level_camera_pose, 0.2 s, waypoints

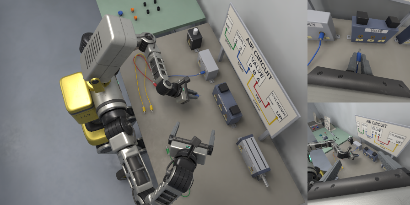R 106 882 284, 29 47 84, 95 -8 -29, 110. L 165 1271 596, 76 64 9, 11 0 -99, 14. Base. Camera 1364, -3 91 40, 100 4 0
R526720321529547584595492471110 L541818399576564509511500401014 B500500500

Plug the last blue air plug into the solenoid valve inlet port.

L549821395574564519525500403000
